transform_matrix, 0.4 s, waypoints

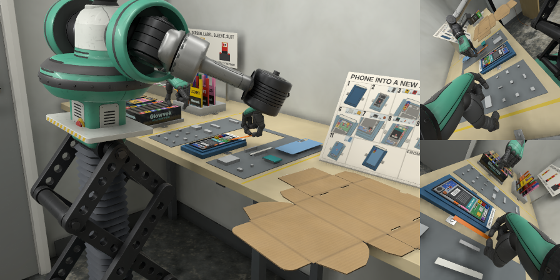R 496 -77 40, 2 2 -100, 5 100 2, 0, tips 18 36 107, 19 56 108, 6 44 65, -10 41 58, -21 41 52. L 410 247 97, 1 0 -100, -18 98 0, 40, tips 15 -10 115, 15 -85 116, 7 -44 74, -9 -40 65, -21 -39 59. Base. Camera -534 -1125 522, 59 74 -32, 78 -63 -1
right matrix: -0.998 0.053 0.024 0.496 0.053 0.998 0.017 -0.077 -0.023 0.019 -1.000 0.040; gripper: 0.000; thumb: 0.018 0.036 0.107; index: 0.019 0.056 0.108; middle: 0.006 0.044 0.065; ring: -0.010 0.041 0.058; little: -0.021 0.041 0.052
left matrix: -0.984 -0.179 0.007 0.410 -0.179 0.984 0.002 0.247 -0.007 0.001 -1.000 0.097; gripper: 0.040; thumb: 0.015 -0.010 0.115; index: 0.015 -0.085 0.116; middle: 0.007 -0.044 0.074; ring: -0.009 -0.040 0.065; little: -0.021 -0.039 0.059
base: 0.000 0.000 0.000

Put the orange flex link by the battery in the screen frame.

right matrix: -0.997 0.052 0.059 0.442 0.057 0.996 0.074 -0.002 -0.055 0.077 -0.995 0.043; thumb: 0.019 0.041 0.104; index: 0.020 0.052 0.106; middle: 0.006 0.045 0.064; ring: -0.011 0.042 0.057
left thumb: 0.015 -0.009 0.115
